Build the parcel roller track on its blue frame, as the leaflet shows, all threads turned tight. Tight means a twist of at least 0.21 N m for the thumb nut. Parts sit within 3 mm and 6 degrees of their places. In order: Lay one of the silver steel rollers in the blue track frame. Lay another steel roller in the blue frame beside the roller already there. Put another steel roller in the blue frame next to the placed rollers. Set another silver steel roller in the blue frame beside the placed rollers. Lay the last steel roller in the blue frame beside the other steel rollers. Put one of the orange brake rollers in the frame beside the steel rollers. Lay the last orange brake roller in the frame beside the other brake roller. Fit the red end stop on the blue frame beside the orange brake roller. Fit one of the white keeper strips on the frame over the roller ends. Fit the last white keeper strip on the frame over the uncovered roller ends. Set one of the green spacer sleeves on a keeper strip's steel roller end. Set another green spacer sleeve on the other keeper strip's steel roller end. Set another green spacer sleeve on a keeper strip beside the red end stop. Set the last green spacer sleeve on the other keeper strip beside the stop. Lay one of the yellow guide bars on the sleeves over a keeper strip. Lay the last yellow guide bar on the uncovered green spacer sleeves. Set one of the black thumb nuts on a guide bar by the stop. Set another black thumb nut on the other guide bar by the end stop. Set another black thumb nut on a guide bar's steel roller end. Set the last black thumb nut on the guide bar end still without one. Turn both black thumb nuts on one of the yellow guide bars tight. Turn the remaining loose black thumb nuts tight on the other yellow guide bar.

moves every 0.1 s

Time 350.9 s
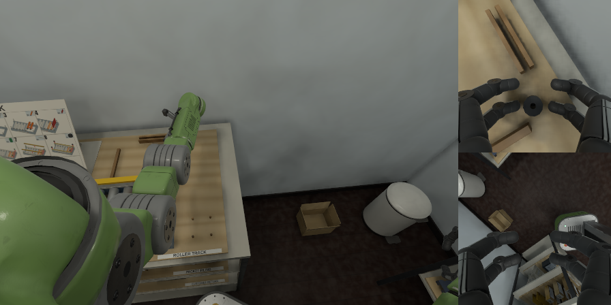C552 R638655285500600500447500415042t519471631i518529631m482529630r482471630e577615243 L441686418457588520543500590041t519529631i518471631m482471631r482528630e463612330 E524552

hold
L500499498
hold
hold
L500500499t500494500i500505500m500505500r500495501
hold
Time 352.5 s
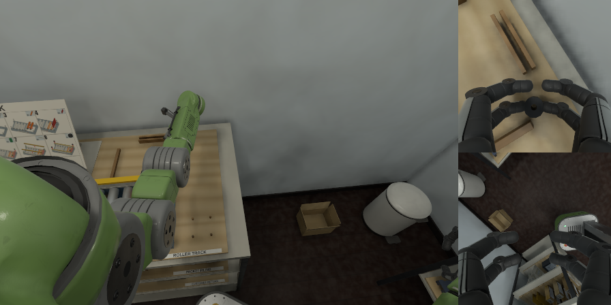C552 R638655285500600500447500415042t519471631i518529631m482529630r482471630e577615243 L440682417457588520541500591007t519515626i518492624m482480630r482519630e463613328 E524552

L476481464500483500500
L471484455500479500500r500501501
L471484454500478500500
L470485455499478500500m500502499
L470485455499478500500r500499500
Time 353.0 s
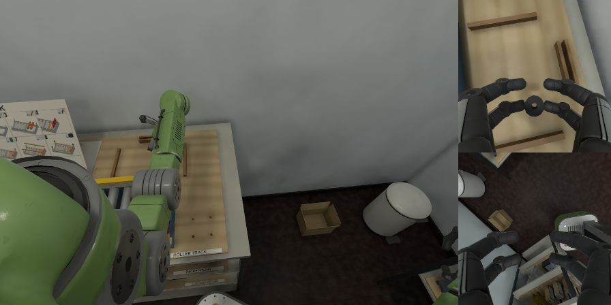C552 R638655285500600500447500415042t519471631i518529631m482529630r482471630e577615244 L426674396454588505508499600022t519519631i518481631m482479631r482521631e458618315 E524552

L471485455499478500500r500498500
L471485455499478500500m500502499r500498499
L470485455499478501500
L469486454499478501500m500503499
L469487454499478500500r500497499
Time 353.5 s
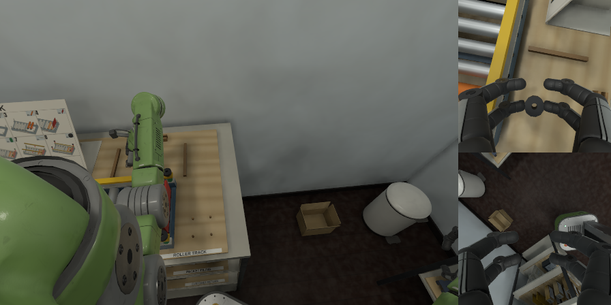C552 R638655285500600500447500415042t519471631i518529631m482529630r482471630e577615244 L413667374455588489474498596023t519519631i518480631m482479631r482521631e453618304 E524552

L469488454498478500500
L469489454498478500500
L469491454499478500500
L469491454499477500500m500503499
L469491453499477501500
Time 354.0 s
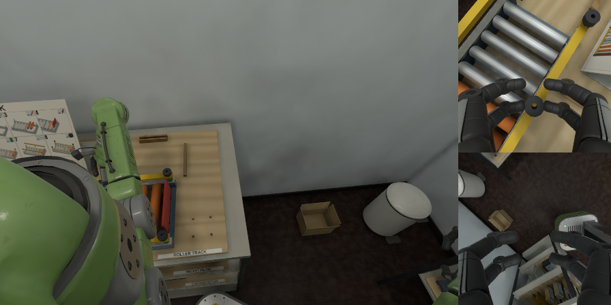C552 R638655285500600500447500415042t519471631i518529631m482529630r482471630e577615244 L396660348464589471435499576023t519519631i518480631m482480631r482520631e447615296 E524552

L469491453499478501500r500497499
L469491453499478500500r500496499
L468491453499478500500r500496498
L468491453499478500500m500504499
L469491453499478500500
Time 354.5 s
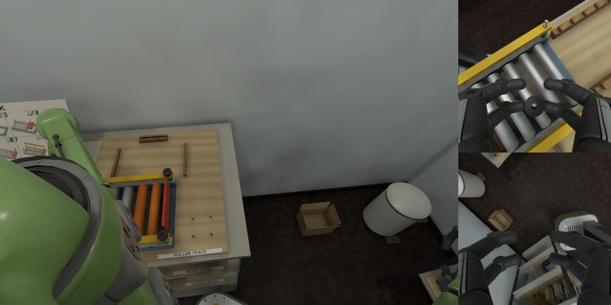C552 R638655286500600500447500415042t519471631i518529631m482529630r482471630e577615244 L380656324479589459411499545023t519519631i518480631m482480631r482520631e440612290 E524552

L469490453499478500500m500504498
L469490453499478500500
L469490454499479500500
L471491456500480501500m500504498r500496498
L474492460500482501500
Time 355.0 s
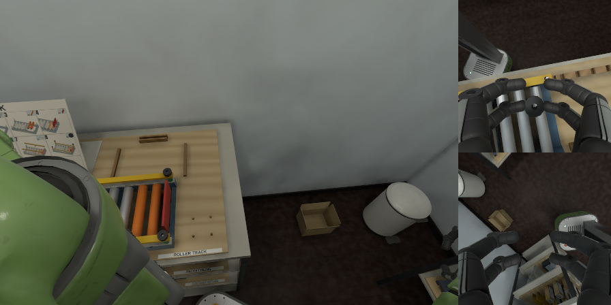C552 R638655286500600500447500415042t519471631i518529631m482529630r482471630e578615244 L366651302495588454401500511023t519519631i518480631m482480631r482520631e430606286 E524552

L480494469499486500500
L486495478499491500500
L494497489500495501500
L499498496
hold
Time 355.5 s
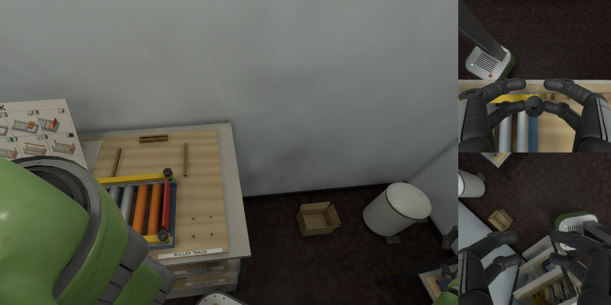C552 R639655286500600500447500415042t519471631i518529631m482529630r482471630e578615244 L358649290504588453400500492023t519519631i518480631m482480631r482520630e424604284 E524552

hold
L500500499
Lm500505499
L500504499m500505499r500495499
L500511499500500499500m500505498e499504500
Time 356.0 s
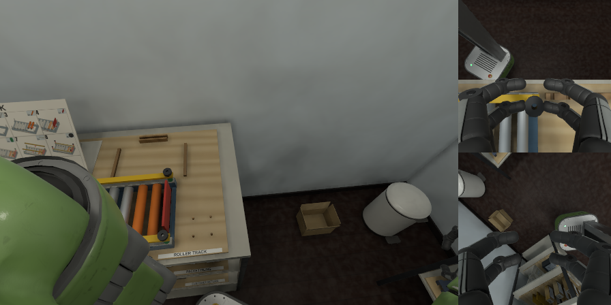C552 R639655286500600500447500415042t519471631i518529631m482529630r482471630e578615244 L358650290503588453400499492023t519519631i518480631m482480631r482520630e424604284 E524552

L500516499e498504500
L499517499500500499500r500495498e499504500
L500518499501500499500e499505500
L500518499501500499500e499505500
L500516499e499506500
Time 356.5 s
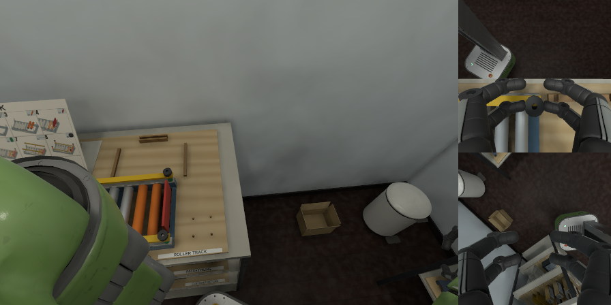C552 R639655286500600500447500415042t519471631i518529631m482529630r482471630e578615244 L358659290506588453400502492023t519519631i518480631m482480631r482520631e423606284 E524552

Re500499500 L500512499e500508500
L500509499
L500509499
L500507499
hold
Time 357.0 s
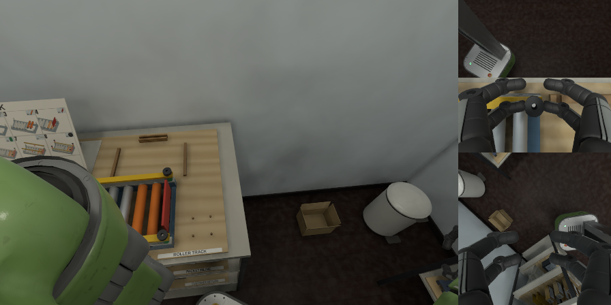C552 R638654286500600500447500415042t519471631i518529631m482529630r482471630e578614244 L358664291506588454400502492023t519519631i518480631m482480630r482520631e423609285 E524552

hold
Lr500495497
hold
Lt500506500i500495500m500499499r500501498
Lt500510501i500491500m500494499r500507499
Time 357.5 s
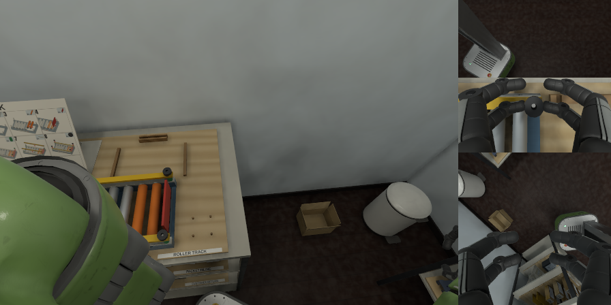C552 R639654286500600500447500415042t519471631i518529631m482529630r482471630e578614244 L358664291505588454400502492025t519520631i518480631m482479630r482520630e423610284 E524552

Lt500509500m500493499r500508499
Lm500493499r500508500
Lm500495501r500505501
hold
L501492500500501500500m500499501r500501501
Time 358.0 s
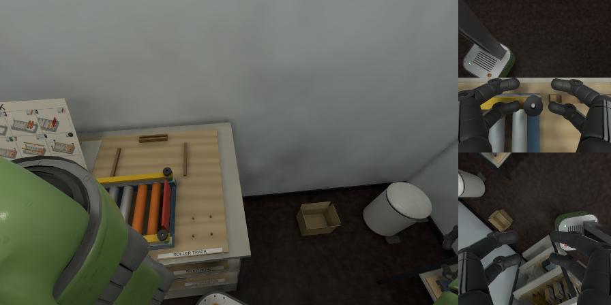C552 R639654286500600500447500415042t519471631i518529631m482529630r482471630e578614244 L358664291505588454400502492042t519530631i518472631m482471630r482529630e423610285 E524552

L502480503
L507481514500504500500
L514497531500510500500
L519513543500513499500
L520520548500514499500
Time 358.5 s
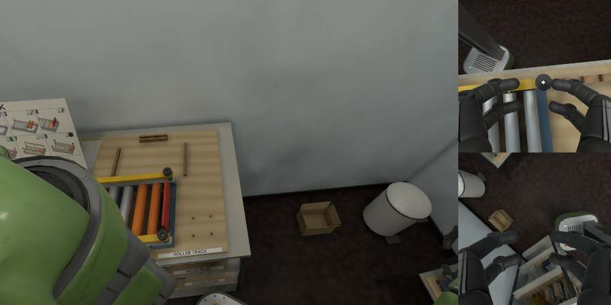C552 R639654286500600500447500415042t519471631i518529631m482529630r482471630e578614244 L363661303500588453400502504042t519530631i518472631m482471630r482529630e426608289 E524552

L519521546500514500500
L517519542501513500500
L514515534501510500500
L511511524501507500500
L507506514501505500500
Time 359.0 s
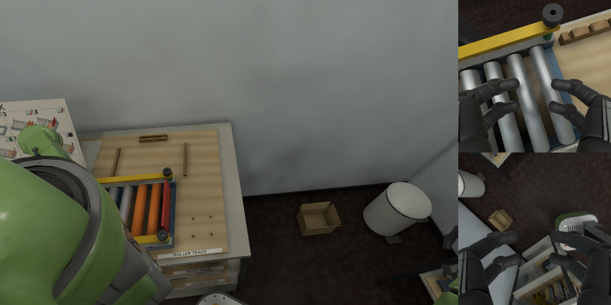C552 R638654286500600500447500415042t519471631i518529631m482529630r482471630e578614244 L370670322491588453403503524042t519530631i518472631m482471630r482529630e430613296 E524552

L503503505
hold
L500499499
hold
B499502502
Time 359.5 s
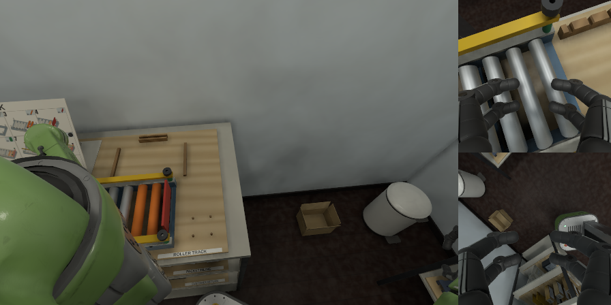C552 R638654286500600500447500415042t519471631i518529631m482529630r482471630e578614244 L371671325489588454404502527042t519530631i518472631m482471630r482529630e431614297 E524552

B496508508
B491518518
B486528528
B481537536
B477545543
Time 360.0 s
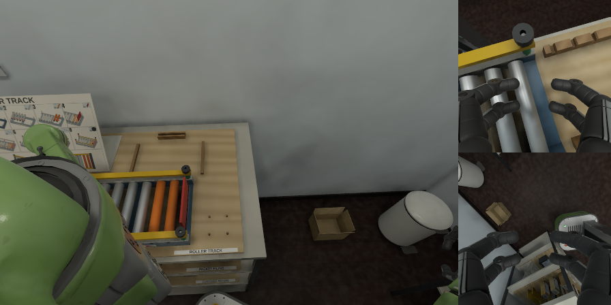C552 R637655285500600500447500415042t519471631i518529631m482529630r482471630e571614245 L370670324489588454404502527042t519530631i518472631m482471630r482529630e424614296 E524552

B473551549
B471555554
B469557558
B468558559
B468559559
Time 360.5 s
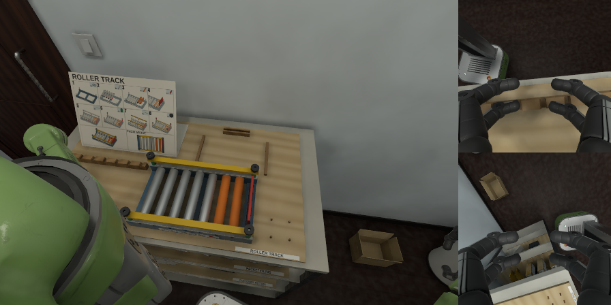C552 R638654285500600500447500415042t519471631i518529631m482529630r482471630e577614243 L371671324489588454404502527042t519530631i518472631m482471630r482529630e430614296 E524552

B469557557
B471554555
B473550550
B477544543
B481536535
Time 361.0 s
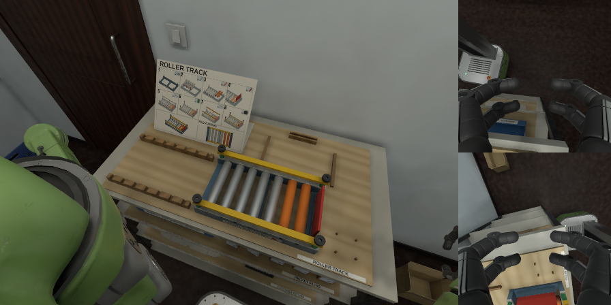C552 R639654285501600500447500415042t519471631i518529631m482529630r482471630e579614243 L372671324490588454404503527042t519530631i518472631m482471630r482529630e432614296 E524552

B486527527
B491518518
B496508509
hold
hold
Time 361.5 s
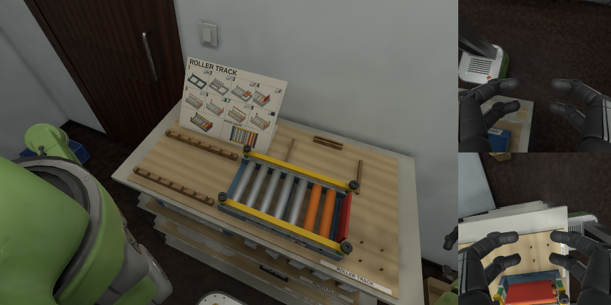C552 R640654285501600500447501415042t519471631i518529631m482529630r482471630e579614244 L373671325490588454404503527042t519530631i518472631m482471630r482529630e432614297 E524552

hold
hold
hold
hold
hold
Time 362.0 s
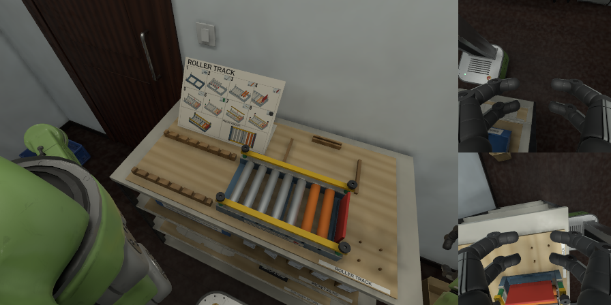C552 R639654286501600500447500415042t519471631i518529631m482529630r482471630e578614244 L372671324490588454404502527042t519530631i518472631m482471630r482529630e431614297 E524552

hold
hold
R494501511500489500500t500502500i500499500m500499500r500501500 L512498504501495500500t500498499i500501499
R485501524500476499500t500504499i500495498m500495499r500504499 L524498509502490500500t500496498i500505498m500505499r500495499
R478501535500465498500t500501500i500498500m500498500r500502500 L535498514503486500500t500498500i500501500m500502500r500498500
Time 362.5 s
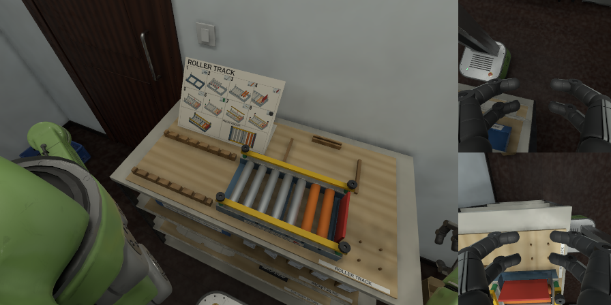C552 R635654291501600500461500408039t519473631i518528630m482528630r482472630e576614246 L376671327492589455402502520039t519528630i518473630m482472630r482529630e432613297 E524552

R475502541500459498500t500502499i500496499m500497499r500503499 L542497517504483500500t500497499i500504499m500504499r500496499
R475503544500456499500t500499501i500501501m500501501r500500501 L546496518504482500500t500500501i500499501m500499501r500500501
R476504545500456499500 L548496518504481499500
R476504544501456499500r500499501 L548495518504481499500
R475504544502455499500 L548495518504481500500
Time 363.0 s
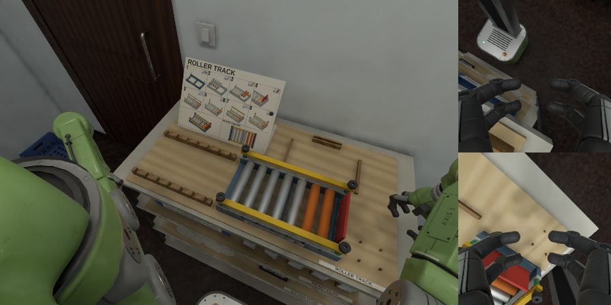C552 R624656311503600500530499405037t519473631i518526631m482527631r482473631e574612255 L398669335504592460400501492036t519526631i518474630m482473631r482527631e439612296 E524552

R475503544502455499500 L547496518503481500500
R475504544502455499500t500500499e498498513 L547496518503481500500e513489498
R476504545503456499500e498495524 L547495518504481501500e514495497
R477504545503456499500e499491526 L548496518504481501500e514503496
R478503541502459500500 L548496518504482501500e513506497
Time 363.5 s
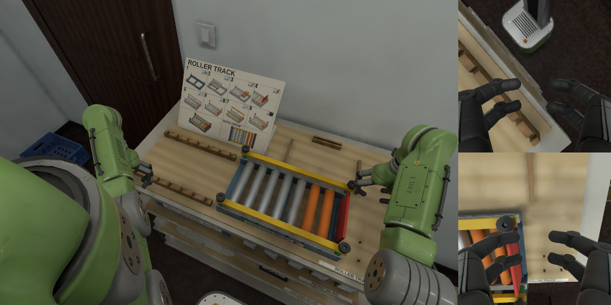C552 R610659338502600506593500464038t519473630i518527631m482527631r482473631e572608267 L425668347515594470410500456037t519526631i518473631m482473631r482527631e447610295 E524552

R480502536502463500500e500493515 L548495518503482501500e513507498
R485501527502472500500 L548495518503481501500
R490501518502481500500 L548495518503481502500e512506500
R495499509502490500500e500495506 L548495518503482502500e513503500
R499500501e500498501 L548496518503482502500e512504502
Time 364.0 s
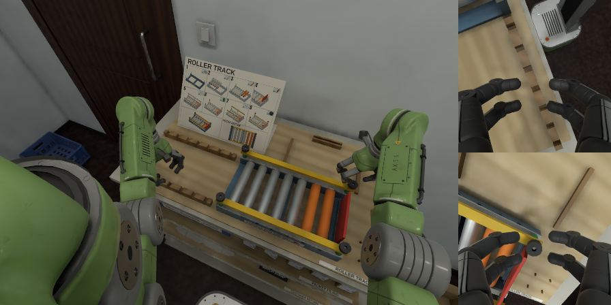C552 R602659351499600508600500509038t519473630i518527631m482527631r482473631e572603275 L451665357519596481429499429037t519526631i518473631m482473631r482527631e454612293 E524552

L548496517503481502500
L548495518503481502500
L548496519503481502500
L548496519503482503500
L548495519502482503500
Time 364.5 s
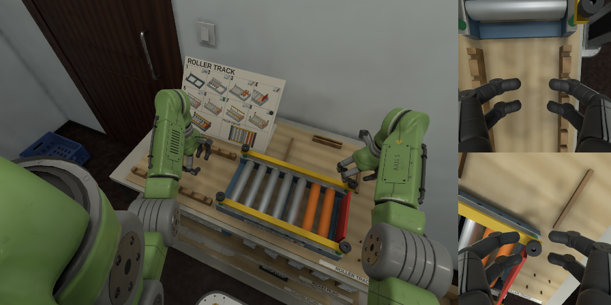C552 R602659352499600509600500510038t519473630i518527631m482527631r482473631e572603275 L473663366519598490454500411037t519526631i518473631m482473631r482527631e461618298 E524552

L547495519502482503500
L547495519502481503500e519500517
L548495518502481503500
L548495518501482503500
L548495519501482503500
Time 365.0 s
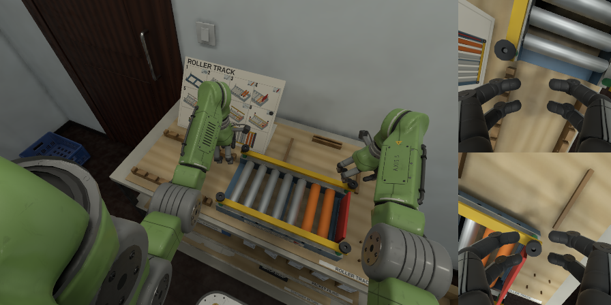C552 R602659351499600509600500509038t519473630i518527631m482527631r482473631e572603275 L498662376514599497486499401037t519526631i518473631m482473631r482527631e472619307 E524552

L545495519501483503500
L540496516501484503500
L531497512501488502500
L521497508501492501500
L510498504501496500500
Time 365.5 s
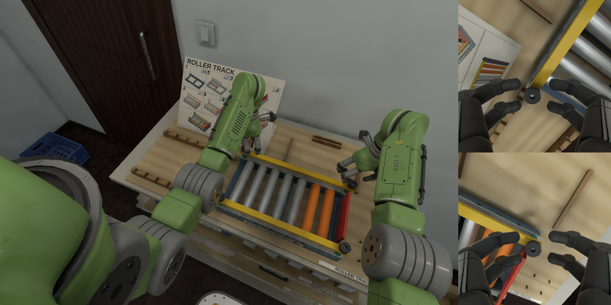C552 R602659351499600509600500509038t519473630i518527631m482527631r482473631e571603275 L519660385508600500514499401037t519526631i518473631m482473631r482527631e483615316 E524552

hold
hold
hold
L499499499
hold
hold
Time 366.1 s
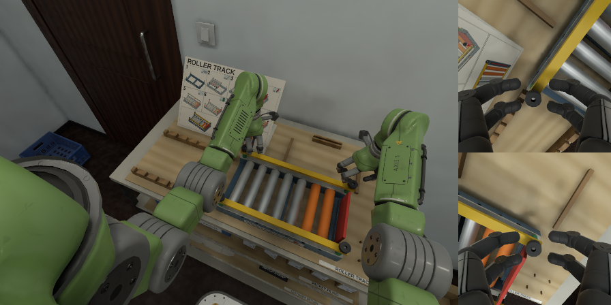C552 R602659351499600509600500509038t519473630i518527631m482527631r482473631e571603275 L520660386509600501515499401037t519526631i518473631m482473631r482527631e483615317 E524552

R500499498
R500499498
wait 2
R498503499 L498503499
R497507499 L497507498501499500500
R497509499 L497509498
